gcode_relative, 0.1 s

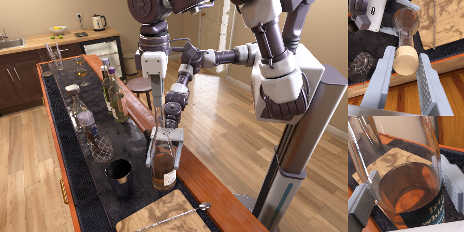R 427 400 148, -8 98 -17, 100 8 0, 78. L 428 382 370, 0 1 -100, -19 98 1, 30. Camera 288 809 647, 19 -79 -59, -98 -22 -2

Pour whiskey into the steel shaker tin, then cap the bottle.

T1 G91 G1 X-0.6 Y-0.1 Z-0.2 A-0.1 B0.1 C1.5 S68.7
T2 G91 G1 X0.4 Y0.3 Z-0.3 A0.1 B0.1 C-11.9 S0.3
